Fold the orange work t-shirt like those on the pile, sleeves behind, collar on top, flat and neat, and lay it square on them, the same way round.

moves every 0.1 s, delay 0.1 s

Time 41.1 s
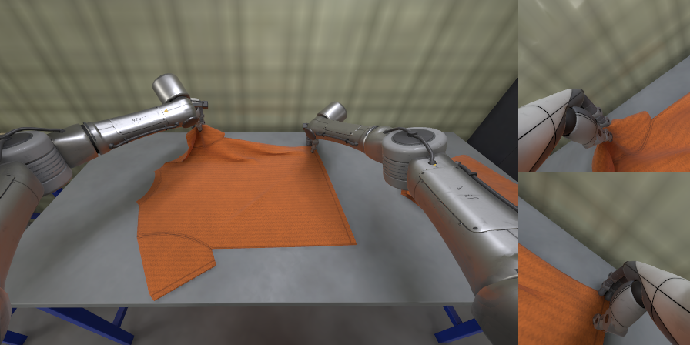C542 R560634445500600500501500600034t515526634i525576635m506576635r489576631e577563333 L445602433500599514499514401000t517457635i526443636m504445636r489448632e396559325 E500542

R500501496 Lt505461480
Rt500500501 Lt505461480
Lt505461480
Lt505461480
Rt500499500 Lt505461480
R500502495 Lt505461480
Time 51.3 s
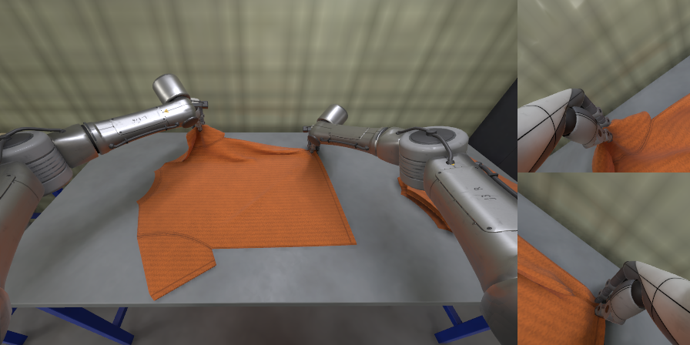C542 R560635441500600500501500600000t517541635i524556636m503553636r489551631e585561332 L445602434500599514499514401000t517457635i526443636m504445636r489448632e396559325 E500542

R503493493502500500500t505537482 L500500497t505461480
R504487490504500500500t505537482 L501500495501500500500t505461480
R505482487506500500500t505537482 L501501493502500500500t505461480
R505481484507500500500t505537482 L500501491503500500500t505461480
R504482482507500501500t505537482 L499502490503500500500t505461480
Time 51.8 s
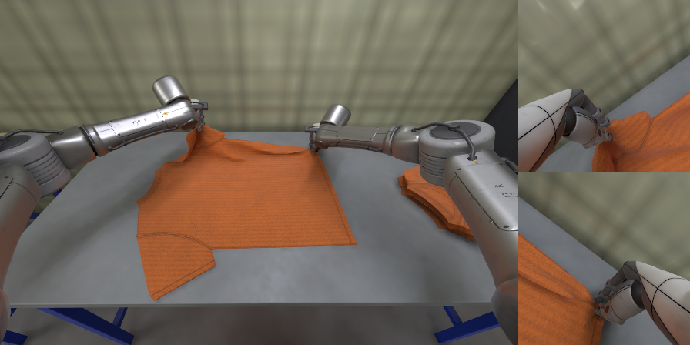C542 R561630438501600506501494600000t517541635i524556636m503553636r489551631e594557329 L445602432500599516499516401000t517457635i526443636m504445636r489448632e394560324 E500542

R503484481507500501500t505537482 L500503490503500500500t505461480
R503486480507500501500t505537482 L501504489504500500500t505461480
R503489479508500501500t505537482 L500505485504500500500t505461480
R503491478508500500500t505537482 L499506482504500500500t505461480
R503496479508500500500t505537482e518508488 L500508481505500500500t505461480
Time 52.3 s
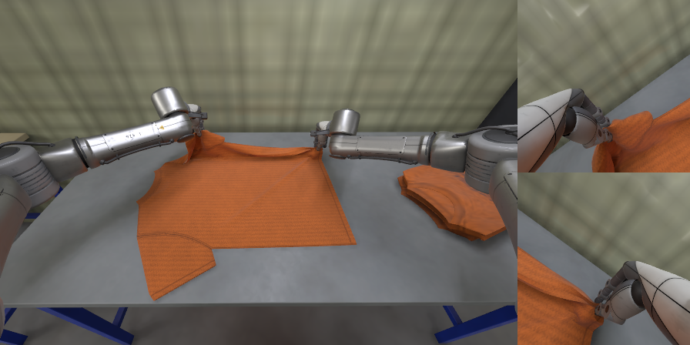C542 R563622429500598520501480598000t517541635i524556636m503553636r489551631e610555321 L445604427500597522499522403000t517457635i526443636m504445636r489448632e389564320 E500542

R502501482507500501500t505537482 L500512480506500500500t505461480
R501505486505500501500t505537482 L499514480505500500500t505461480
R501507488504500500500t505537482 L499515481505500500500t505461480
R500506489505499500500t505536482 L500515481505500500500t505461480
R500507490505499500500t505536482 L500516481504500499500t505461480e492514488
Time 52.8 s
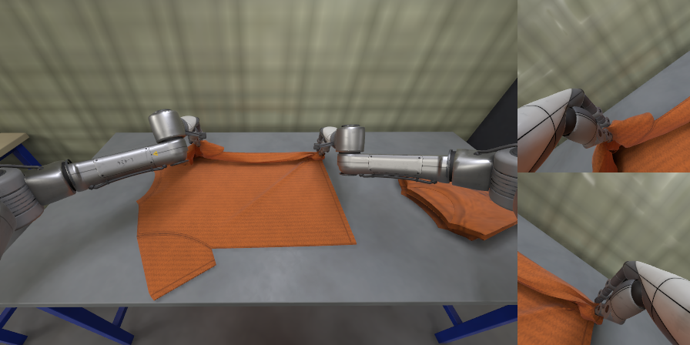C542 R563623421501595531501469595000t517541635i524556636m503553636r489551631e618560314 L445610418500595532499532405000t517457635i526443636m504445636r489448632e382572313 E500542

R501507490505500500500t505536482 L499515481504500500500t505461480
R501506490505500500500t505536482 L499515482505500500500t505461480
R500506490505500500500t505536482 L500515482505500500500t505461480
R500506491505500500500t505536482 L500515481505500500500t505461480
R501507491505500500500t505536482 L500515481505501500500t505461480
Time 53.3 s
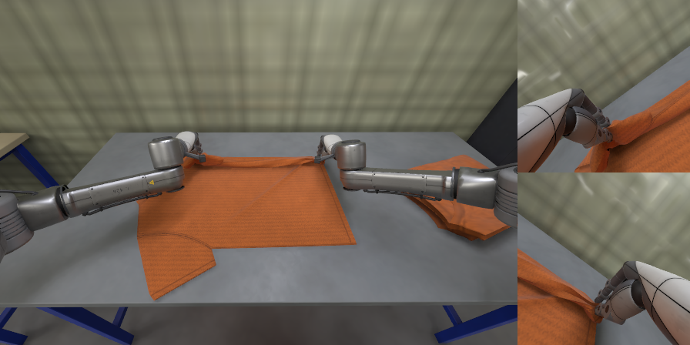C542 R563626417501592540501460592000t517541635i524556636m503553636r489551631e622567310 L444618409500592540499540408000t517457635i526443636m504445636r489448632e377580306 E500542

R501506491505500501500t505536482 L499516482505500500500t505461480
R500506492505500501500t505536482 L499515483505500500500t505461480
R500506493505500500500t505536482 L500514484504500500500t505461480
R500505494504500500500t505536482 L500511487503500500500t505461480
R500503495503500500500t505536482 L500509490503500500500t505461480
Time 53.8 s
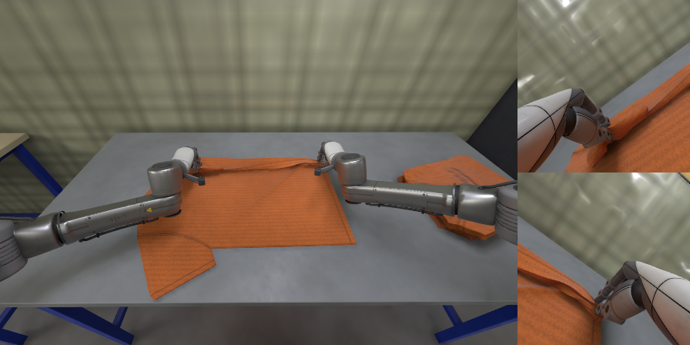C542 R564630413501588548501452588000t517541635i524556636m503553636r489551631e624574306 L444626400500588548499548412000t517457635i526443636m504445636r489448632e374590298 E500542

R500502497t505536482 L500505493t505461480
R500501498501500500500t505536482 Lt505461480e500500500
Rt505536482 L500500499t505461480
Rt505536482 Lt505461480
Rt505536482 Lt505461480
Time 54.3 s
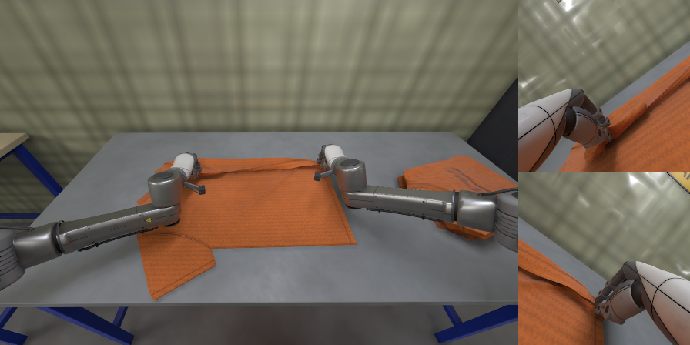C542 R564631412501586550501450586000t517541635i524556636m503553636r489551631e624577305 L444629398500587550499550413000t517457635i526443636m504445636r489448632e374592296 E500542

Rt505536482 Lt505461480
Rt505536482 Lt505461480
R499498500t505536482 Lt505461480
Rt505536482 Lt505461480
Rt505536482 Lt505461480
Rt505536482 Lt505461480
Rt505536482 Lt505461480
Rt505536482 Lt505461480
Rt505536482 L499500497501500500500t505461480
R501500498501500500500t505536482 L499500495t505461480
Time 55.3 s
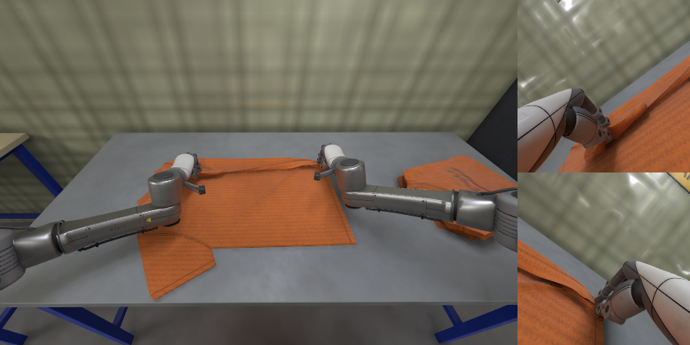C542 R564631413501586550501450586000t517541635i524556636m503553636r489551631e624577305 L444629398500587550499550413000t517457635i526443636m504445636r489448632e374592296 E500542

Rt505536482 L498501494501500499500t505461480
R501500497502500500500t505536482 L497502493502500500500t505461480
R501500497502500500500t505536482 L497502493502500500500t505461480
R501501498t505536482e499500501 L497502493502500500500t505461480
R501500499501500500500t505536482 L498501494t505461480
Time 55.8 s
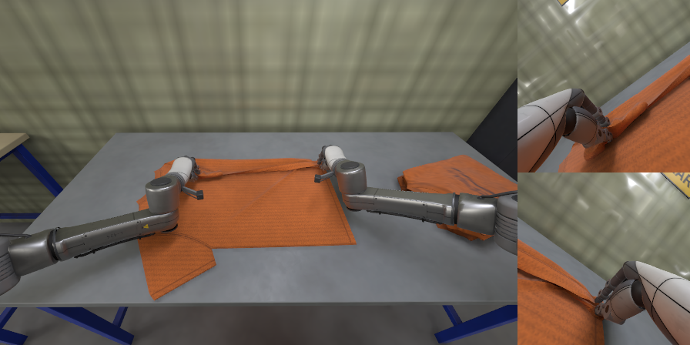C542 R564631412501585552501448585000t517541635i524556636m503553636r489551631e625578304 L443630395500585552499552415000t517457635i526443636m504445636r489448632e373594293 E500542

R500500499501500500500t505536482 L498501496t505461480
R500500498t505536482 Lt505461480
Rt505536482 Lt505461480
Rt505536482 Lt505461480
Rt505536482 Lt505461480
Rt505536482 L500499498t505461480
R500498498t503525488i498487494m502494496r500505501 L500498497t503473487i496514494m501505496r499494501
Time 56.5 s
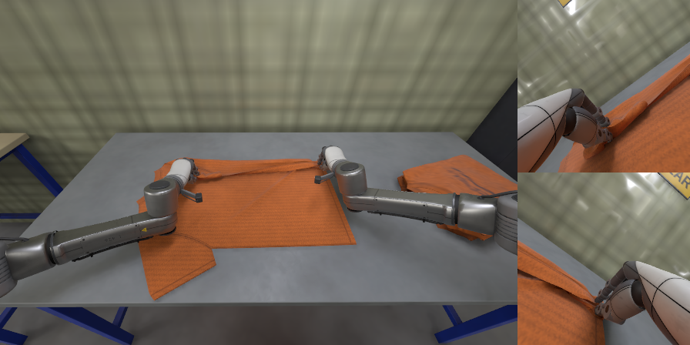C542 R564632412501585553501447585000t517541635i524556636m503553636r489551631e625578304 L442631394500585553499553415000t517457635i526443636m504445636r489448632e372594291 E500542

R500497497t499501497i500506499m503511499r500517502 L500497497t499499497i499494500m502488500r500486501
R500497496t497481500i500519500m501525501r500525501 L500497496t496521499i500479499m502479500r500476500
R501497496t496477501i500523500m502525500r500524500 L500497496t496525500i500479500m501476500r500474500
R501497496t496478501i499521499m501518499r500514499 L500497496t496524500i499481498m501483499r500484499
R500496496t499491500i500509499m501507499r500508499 L500497496t499509499i499492499m500493499r500493499
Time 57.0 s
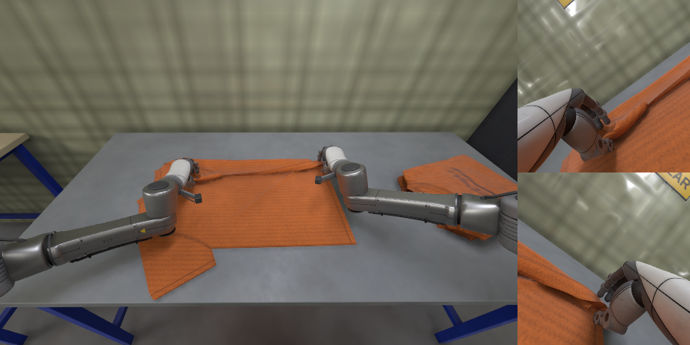C542 R564631411501585553501447585035t514525635i525576636m506577636r489576632e625577303 L442630393500585553499553415036t514475635i525424636m506423636r489422632e371594291 E500542

R500497496r500503499 L500497496
R500497496 L500497496t500499500
R500497496t500501500 L500497496
R499497496 L500497496
R500497496 L500497496t500499500
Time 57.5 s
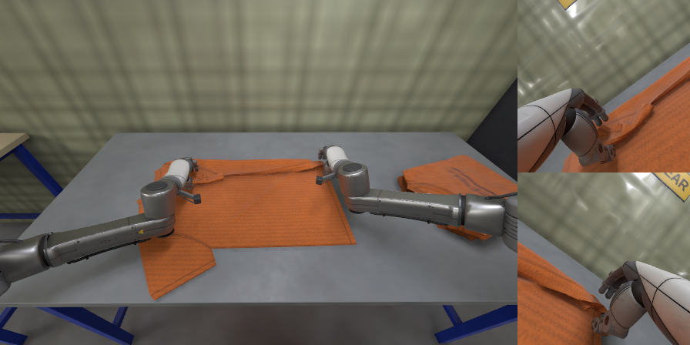C542 R564630409501585553501447585045t514520634i525581635m506581636r489581631e626576303 L442629391500585553499553415045t514480634i524419635m506419635r489419631e370594290 E500542

R500497496 L500497496
R500497496 L500497496
R500497497 L500497497
R500497498 L500498498
hold
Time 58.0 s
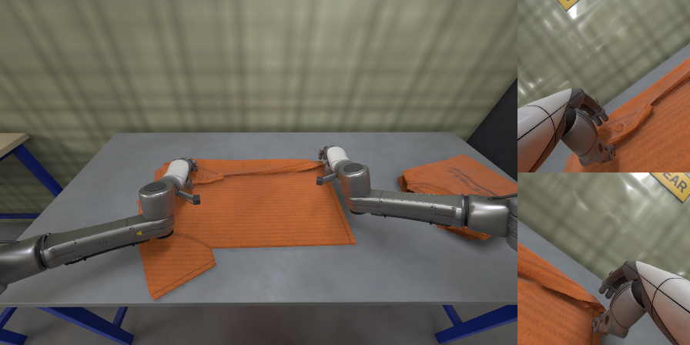C542 R564629408501585553501447585044t514521634i525581635m506581636r489581631e627576302 L442628390500585553499553415044t514479634i524419635m506419635r489419631e370593289 E500542

hold
hold
R500498492 L500498492e498496500
R500498485499500500500 L500497485499500500500
R500496479498500500500 L500494480498500500500
R500493476497500500500 L500491478496500500500
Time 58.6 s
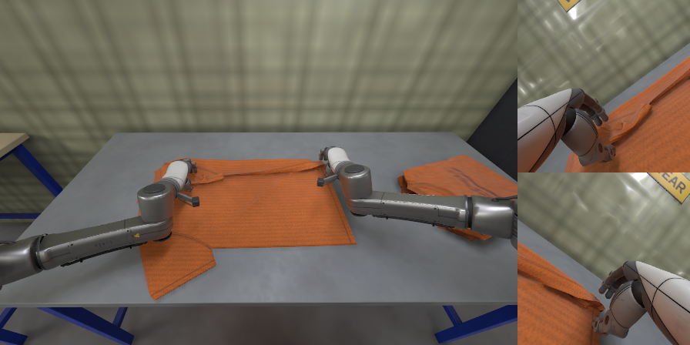C542 R564628405501585552501448585044t514521634i525581635m506581636r489581631e629575300 L442628387500585553499553415044t514479634i524419635m506419635r489419631e368592288 E500542

R500489476493500500500e509480497 L500488479493500500500
R500487477489500500500 L501485482490500500500
R500483480488500500500 L501483485488500500500
R500481482488500500500 L500481487488500500500
R500479484489500500500 L500480489490500501500
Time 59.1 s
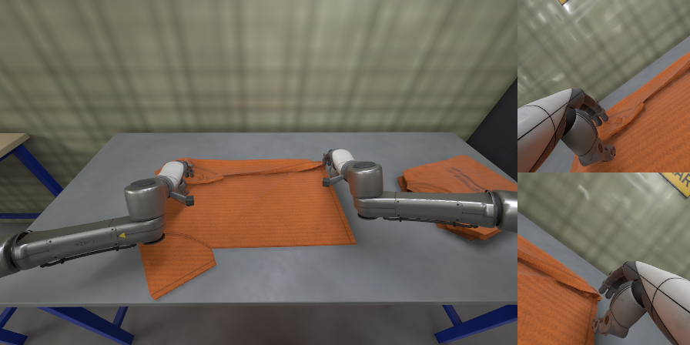C542 R564623393500591541501459591044t514521634i525581635m506581636r489581631e634566298 L442622377501591540499540409044t514479634i524419635m506419635r489419631e364585288 E500542

R500480487491500499500 L501481492491500501500e498476511
R500484490493500499500 L500484495493500500500
R499488494495500500500 L501488497495500500500
R500493497497500500500 L500493498497500500500
hold
